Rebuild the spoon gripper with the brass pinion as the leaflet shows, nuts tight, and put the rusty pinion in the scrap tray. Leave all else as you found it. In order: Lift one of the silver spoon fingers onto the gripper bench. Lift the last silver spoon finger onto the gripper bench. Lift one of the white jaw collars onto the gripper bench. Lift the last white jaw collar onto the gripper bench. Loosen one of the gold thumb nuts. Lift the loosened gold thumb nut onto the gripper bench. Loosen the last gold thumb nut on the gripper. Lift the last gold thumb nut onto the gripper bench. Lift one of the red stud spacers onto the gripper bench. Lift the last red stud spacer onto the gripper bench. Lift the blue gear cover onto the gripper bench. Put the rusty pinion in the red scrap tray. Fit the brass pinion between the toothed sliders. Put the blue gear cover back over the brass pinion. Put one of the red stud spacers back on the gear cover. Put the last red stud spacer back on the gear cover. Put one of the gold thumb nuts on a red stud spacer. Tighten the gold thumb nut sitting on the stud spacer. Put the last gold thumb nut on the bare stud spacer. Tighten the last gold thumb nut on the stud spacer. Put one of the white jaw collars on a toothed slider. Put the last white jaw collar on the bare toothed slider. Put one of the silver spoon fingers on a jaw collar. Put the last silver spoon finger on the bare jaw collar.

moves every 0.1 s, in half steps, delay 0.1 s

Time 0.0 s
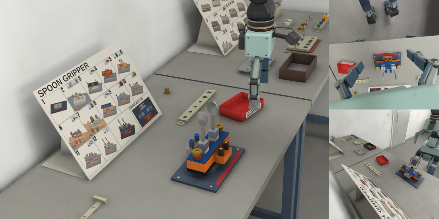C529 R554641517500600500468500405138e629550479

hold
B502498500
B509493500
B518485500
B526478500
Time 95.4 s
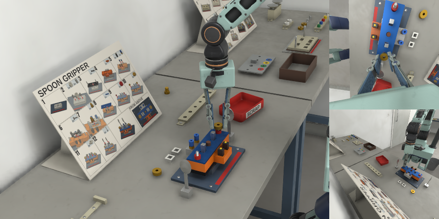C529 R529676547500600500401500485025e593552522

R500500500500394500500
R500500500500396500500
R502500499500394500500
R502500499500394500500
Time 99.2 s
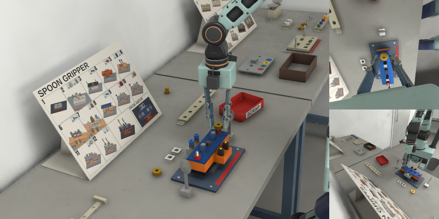C529 R529676547500600500589500455032e595552526

R500500500500604500500
R500500500500604500500
R500500500500604500500
R500500500500602500500
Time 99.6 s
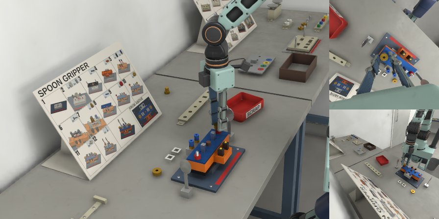C529 R529676547500600500530500405032e595552525

R500500500500602500500
R500500500500604500500
R500500500500606500500
R500500500500606500500
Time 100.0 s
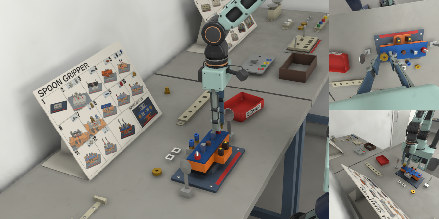C529 R529676547500600500455500411032e594552523

R500500500500604500500
R500500500500604500500
R500500500500604500500
R500500500500604500500
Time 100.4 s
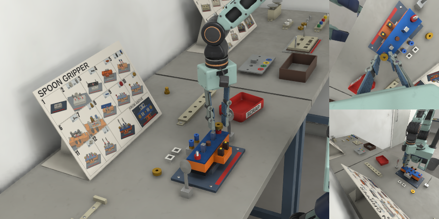C529 R529676547500600500402500478032e593552522

R500500500500604500500
R500500500500606500500
R500500500500582500500
R500500500500540500500
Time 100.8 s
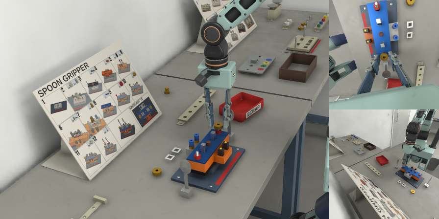C529 R529676547500600500415500552032e593552520

hold
hold
R500500500500498500486
hold
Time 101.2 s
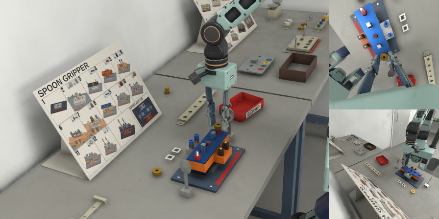C529 R529676547500600500421500561032e593552520

hold
hold
hold
hold
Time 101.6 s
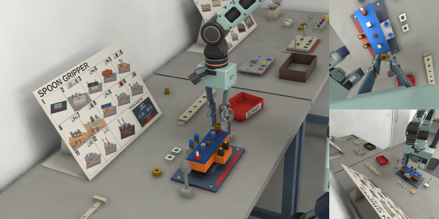C529 R529676547500600500420500560025e593552520

R500500500500492500490
R500500500500454500500
R500500500500414500500
R500500500500394500500
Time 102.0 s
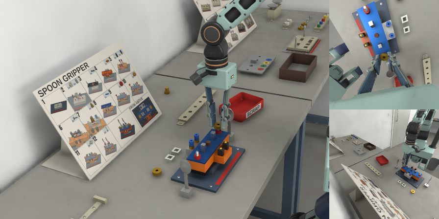C529 R529676547500600500408500540025e593552521

R500500500500392500500
R500500500500390500500
R500500500500390500500
R500500500500388500500
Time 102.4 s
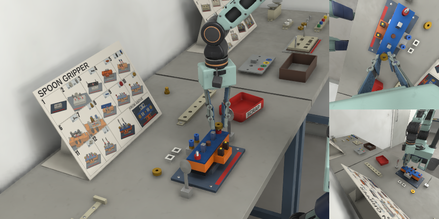C529 R529676547500600500404500470025e593552522

R500500500500390500500
R500500500500390500500
R500500500500392500500
R500500500500390500500
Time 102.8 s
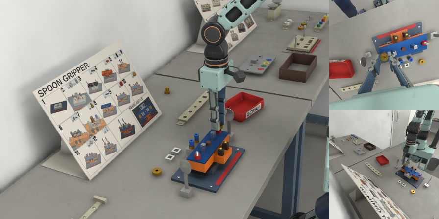C529 R529676547500600500467500406025e594552524

R500500500500388500500
R500500500499392498500
R500500500499392498500
R500498500500390500500
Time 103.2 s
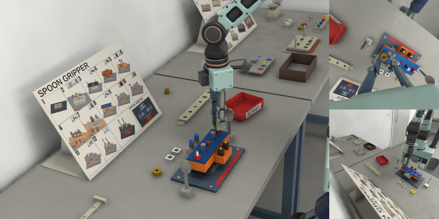C529 R529676547500600500547500412025e595552525

R500498500498390501500
R500498500500388500500e505500516
R500498500500390500500
R500496500500390500500
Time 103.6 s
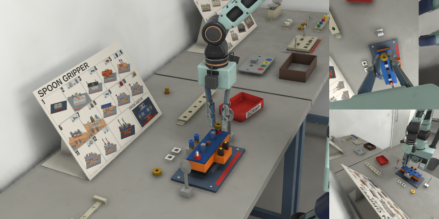C529 R529676547500600501597500475025e596552528

R499496498500392500500
R500496500500390500500
R500500500499398498500
R500500500499436498500
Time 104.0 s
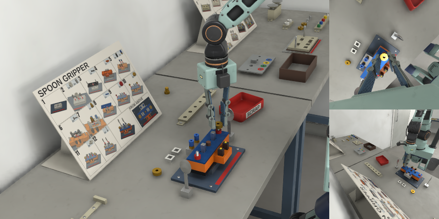C529 R529675547500600500584500553025e596552530

R500500500500476500500
hold
hold
hold
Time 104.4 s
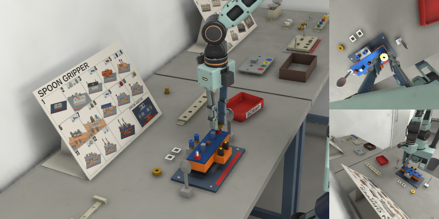C529 R529675547500600500573500569025e596552530

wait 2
R500484500500504500500
R497468503500510500500
R481456515500528500500
R464454532500546500500
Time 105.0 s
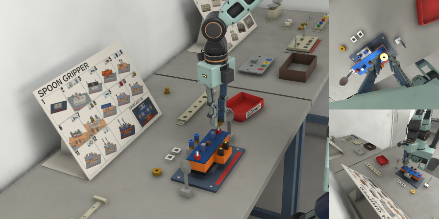C529 R529671547500600500577500564025e598551528

R445466550500554500500
R433488563500558500500
R430518565500564500500
R438544556501566502500
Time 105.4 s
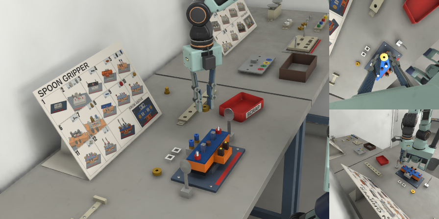C529 R518665557501600500594499533025e592554534

R453570541501568502500
R469586528501566502500
R481594518501562502500
R491590508503554503500
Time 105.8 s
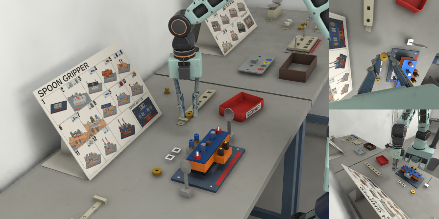C529 R508679567501600499599499483025e577563542

R497574503501540502500
R500556500501528502500
R500536500501514502500
R502526499
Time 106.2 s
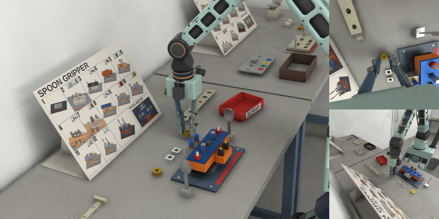C529 R506696568500600500588500452025e568569545

R502514499
hold
hold
R500500500500500500500
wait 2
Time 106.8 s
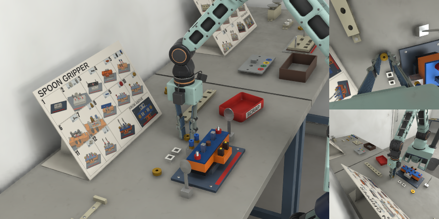C529 R506698568500600500587500451025e568570545

hold
R500500500500500500513
hold
hold
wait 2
